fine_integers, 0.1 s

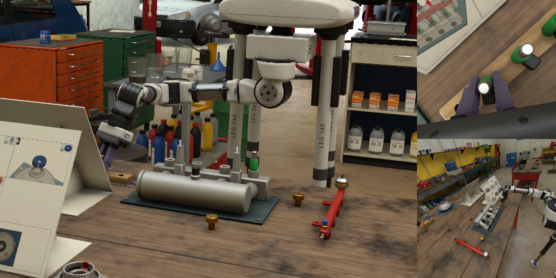R 697 -388 42, 40 -22 -89, -50 -86 -1, 19. Base. Camera 2263 427 575, -92 -29 -24, -31 95 4
69722,-38836,4244,28440,-7689,6878,1940,0,0,0

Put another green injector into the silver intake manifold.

69722,-38838,4649,28440,-7685,6883,39,1,-1,0
